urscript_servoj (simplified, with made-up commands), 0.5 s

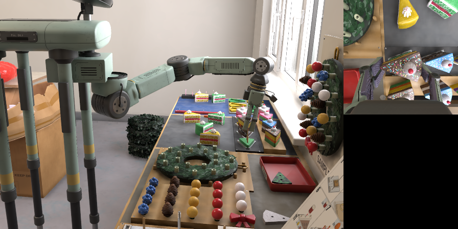R joints -45 105 89 77 72 104 -23, 774 68 102, -17 3 -98, 17 99 0, 83. Torso joints 543. Base. Camera 412 -1306 553, 3 96 -29, 100 -3 1
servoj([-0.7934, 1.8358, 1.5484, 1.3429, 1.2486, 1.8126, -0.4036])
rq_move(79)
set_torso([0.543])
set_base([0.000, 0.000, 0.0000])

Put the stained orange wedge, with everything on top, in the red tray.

servoj([-0.8190, 1.8641, 1.5216, 1.3685, 1.2198, 1.8382, -0.4156])
rq_move(92)
